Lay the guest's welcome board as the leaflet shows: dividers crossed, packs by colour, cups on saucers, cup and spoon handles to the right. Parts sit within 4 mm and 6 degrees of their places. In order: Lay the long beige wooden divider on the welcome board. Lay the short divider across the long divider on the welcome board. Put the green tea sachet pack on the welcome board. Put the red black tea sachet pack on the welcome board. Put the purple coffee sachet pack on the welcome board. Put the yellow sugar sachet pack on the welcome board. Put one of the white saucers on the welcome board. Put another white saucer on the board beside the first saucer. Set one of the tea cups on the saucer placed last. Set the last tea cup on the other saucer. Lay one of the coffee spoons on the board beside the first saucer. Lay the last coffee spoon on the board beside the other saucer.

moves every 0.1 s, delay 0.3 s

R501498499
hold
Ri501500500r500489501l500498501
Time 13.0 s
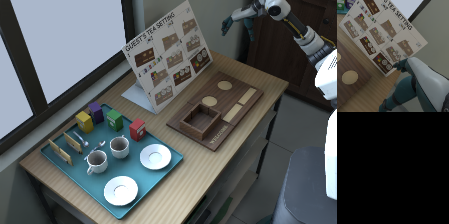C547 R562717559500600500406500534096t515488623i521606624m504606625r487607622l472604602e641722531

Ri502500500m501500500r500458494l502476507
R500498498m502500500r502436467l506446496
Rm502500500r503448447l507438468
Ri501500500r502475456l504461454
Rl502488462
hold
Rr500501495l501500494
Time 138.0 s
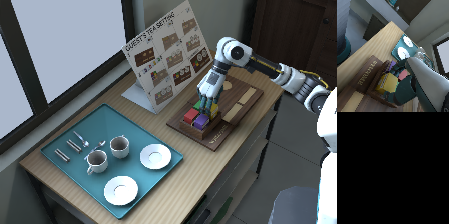C547 R532742482498600501442500418044t515516624i524576625m506576625r490542556l478542551e615717477

Rt500494500i500509500m500509500r500499502l500499501
Rr500497503l501498505
Rt500497500r500498506l500499504
R500499499r500499504l501498504
R500495499r500500503l500499504
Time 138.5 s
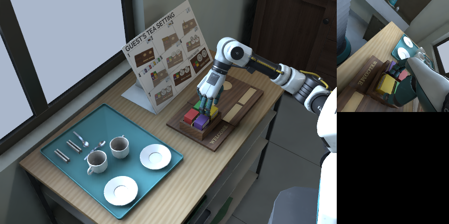C547 R532742482498600501442500418057t515510624i524582625m506582625r490542557l478541551e615717477

R501488498r500500502l501499504
R501486498r500500502l500501503
R501490498r500500502l500500502
Rr500500502l500500501
Rr500500502
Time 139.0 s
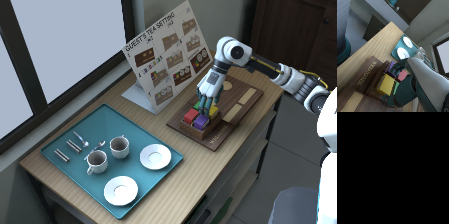C547 R532740482497600501442500418061t515508624i524585625m506585625r490540563l479539558e615716477

hold
hold
R501493499e498498499
R501484499501500501500e497492497
R501475499e495486495
R501469498e493483494
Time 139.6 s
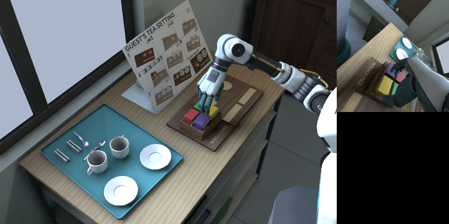C547 R532738482498600501442500418061t515508624i524585625m506585625r490540566l478539559e614716477

R501468498e491483494
R500471499e491483494
R500474499e492483494
R501477499e494483494
R501477499e494483494
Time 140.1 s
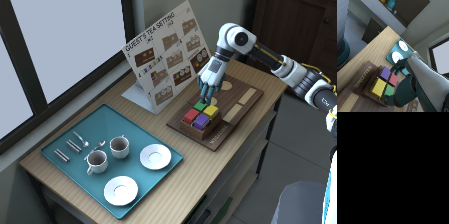C547 R532726482496600502442500418061t515508624i524585625m506585625r490540566l478539559e612710475

R501478499e494483494
R500478498e494483494
R500479498e494482494
R500483498500500499500e495483493
Re497488494
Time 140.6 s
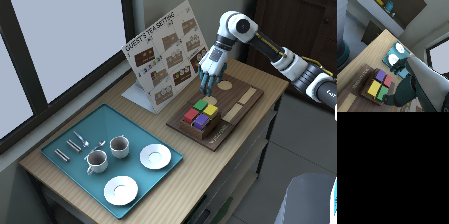C547 R532715482497600502442500418061t515508624i524585625m506585625r490540566l478539559e609701472

hold
hold
hold
hold
R501496499
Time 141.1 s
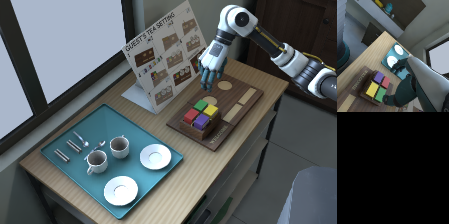C547 R532711482498600502442500418061t515508624i524585625m506585625r490540566l478539559e608695470

R497497495500501500500
R486496485500503500500
R472499472499506500500
R459509460499509500500
R451518453499511500500
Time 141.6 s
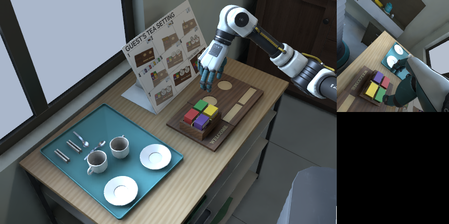C547 R530711480498600502441500419061t515508624i524585625m506585625r490540566l478539559e606696469

R448524449499512500500
R449524450499512500500
R449525450499511500500
R449524450499511500500
R448524450499512500500
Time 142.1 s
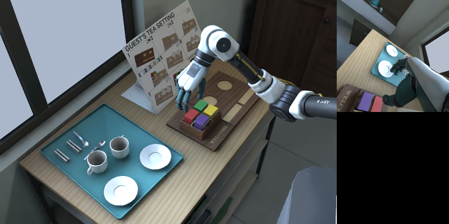C547 R508719459499600499428499431061t515508624i524585625m506585625r490540566l478539559e585712449

R449525450499512501500
R448526450500512500500
R448526450500511500500
R448525451500511500500
R449526451499512500500
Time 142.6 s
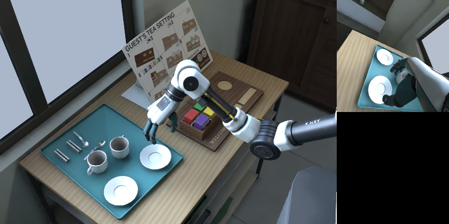C547 R487731437499600497417497444061t515508624i524585625m506585625r490540566l478539559e570718424

R450526453500512500500
R455526457500510500500
R467525468500507501500
R481521481500505501500
R492513492
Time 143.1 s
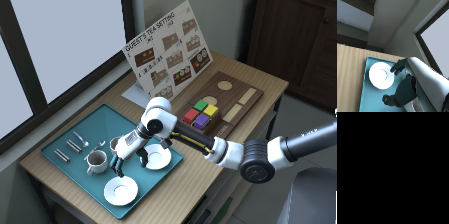C547 R461745410501600495407499462061t515508624i524585625m506585625r490540566l479539559e555710397

hold
hold
hold
hold
hold
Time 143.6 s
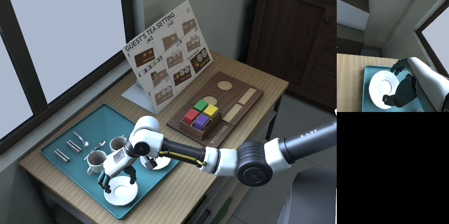C547 R456751405500600495406498466061t515508624i524585625m506585625r490540566l478539559e553707395

R501499500
R501499501
hold
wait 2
Ri500501500
Rt500493501i500510499m500505500r500500503
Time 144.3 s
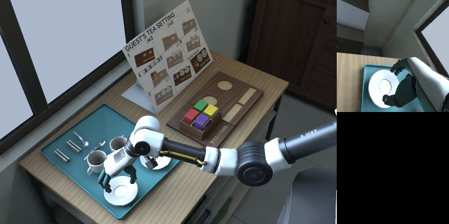C547 R456751406500600495406498466061t515508624i524585625m506585625r490540566l478539559e554708395

Rt498477497i499526493m499517497r499504521l501499510
Rt501463489i498534488m498529493r495531545l498511534
Rt500465484i497532485m498536486r494574541l493550544
Rt500477485i498522487r497584518l490580520
Rt500489490r500561496l490572494
Rm499508495r503521493l497541478
Rr502509495l500513487
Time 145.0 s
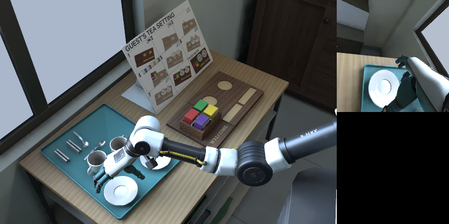C547 R456751406500600495406498466096t515468611i521625610m505623613r485603615l472583607e553708395

R500500499t501505505i500492507m500492507r501493506l504495505
R500505499t500512510i500488510m500488510r500490508l503491508
R499510499t500512509i500488510m500487510r500488509l502493506
R500513499t500511507i500489508m500494504r500496503l500496503
R500514499i500494504m500494504r500496503
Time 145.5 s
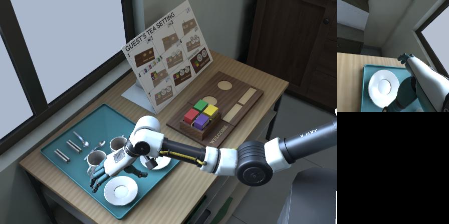C547 R456752406500600495406498466096t515468611i521624612m504622616r487622612l472615595e553708395

R500514499t500504502i500495503m500496502
R500513499t500503502
R500512499t500497498i500497501m500498500
R501511499t500494496i500499500m501500500
Rt500501500m500501500
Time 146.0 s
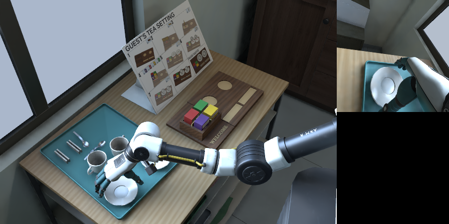C547 R455760406500600495406498466096t515480619i521613620m504613622r487614617l473608600e553707396

R501501499i500499500m500500501
Rt500509504i500497502m500498501
hold
Rt500497498i500502499m500501499
Rt500498499
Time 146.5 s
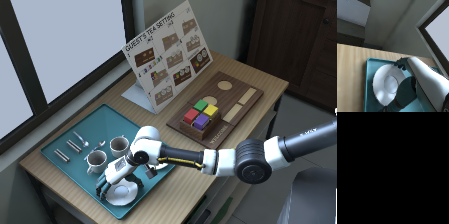C547 R455763406500600495406498466096t515480619i521611621m504613622r487614618l473608600e553707397

Rt500498499
R500498498t500500501
hold
hold
R501498499
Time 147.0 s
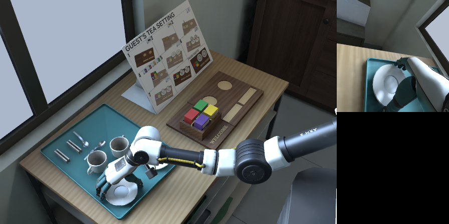C547 R455763406500600495406498466096t515481619i521612620m504613621r487614618l473608600e553707397

hold
Rt500503501m500498501r500498501l499499501
Rt500507503i500497502m500495503r500495503l500493504
Rl500494504
Rt500504502i500497502m500495503r500496503
Rt500498499i500496503m500495502r500495502l499500500
Rm500495501r500495501l500498501
Ri500495502m500495500r500494500l500498501
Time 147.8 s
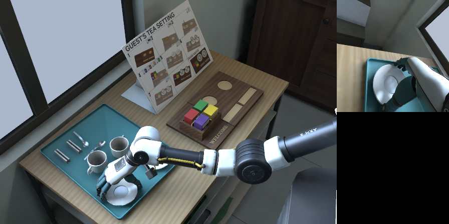C547 R455763406500600495406498466096t515485621i521610622m504609624r487609620l472602604e553707396

Rt500501500i500499500m499500500l500499500
Rt500506502i500498501m500500501
Rt500510503i500497501m500499501
Rl500501500
Ri500495501r500499500
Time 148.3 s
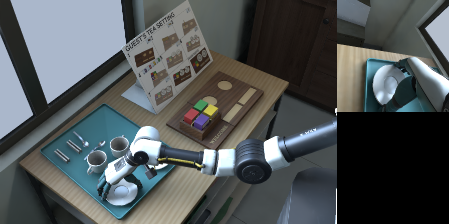C547 R455763406500600495406498466096t516483620i521606624m504605625r487602621l472600605e553707396

Rm500497500r500497501
Rt499506502
Ri499495502
hold
R501498499i499496502m500499500r500499500
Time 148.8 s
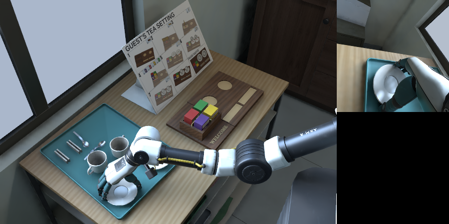C547 R455763406500600495406498466096t516486622i521606623m504605626r487602621l472601604e553707396

R501497499500500501500
R501495499
R501493499
R503488502501501500500
R510481510501503500500
R519475521500507500500
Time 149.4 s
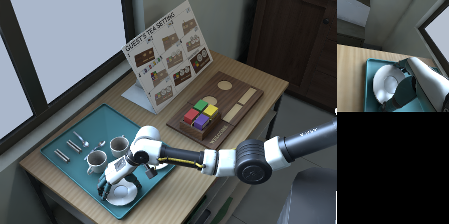C547 R455762406499600495406497466096t516485622i521606624m504604625r487602622l472601604e553708396

R531475536500510500500
R539477547500513500500
R544479553500514500500
R544480553500515500500
R544481553500515499500t498506501m501498500r501498500
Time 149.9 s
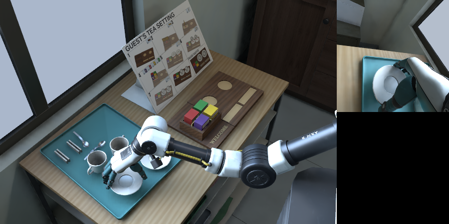C547 R463753416498600496403497476096t516485622i521606624m504604625r487602622l472601604e561717399

R544481553500515499500
R544480554500515499500
R544480554500515499500
R544480553500515499500
R544481553500515500500
